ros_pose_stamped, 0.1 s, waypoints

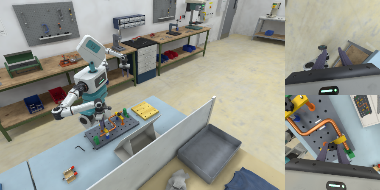R 345 -374 122, 0 0 -100, 33 -94 0, 35. L 201 470 183, 0 0 -100, 98 17 0, 50. Base. Camera 1021 -1233 1147, -27 78 -56, 95 32 -2
right_pose: {position: {x: 0.3453, y: -0.3737, z: 0.1219}, orientation: {x: 0.986, y: 0.167, z: -0.001, w: 0.001}}
right_gripper: {position: 0.0355}
left_pose: {position: {x: 0.2010, y: 0.4697, z: 0.1832}, orientation: {x: 0.643, y: 0.766, z: 0.000, w: 0.001}}
left_gripper: {position: 0.0500}
base: {forward: 0.0000, left: 0.0000, turn_left: 0.000}

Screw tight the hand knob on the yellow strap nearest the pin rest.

right_pose: {position: {x: 0.3480, y: -0.3730, z: 0.1227}, orientation: {x: 0.955, y: -0.297, z: -0.002, w: 0.000}}
right_gripper: {position: 0.0000}
left_pose: {position: {x: 0.2015, y: 0.4699, z: 0.1830}, orientation: {x: 0.647, y: 0.762, z: 0.002, w: 0.002}}
base: {forward: 0.0001, left: 0.0000, turn_left: 0.000}
